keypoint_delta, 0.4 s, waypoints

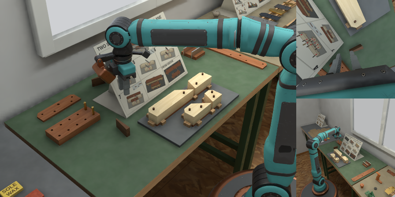R -91 730 1043, 1 100 0, 48 0 -88, 28. Base. Camera 1730, 0 60 80, 100 1 0

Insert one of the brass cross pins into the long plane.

R405489507499501500499501500 B500500500
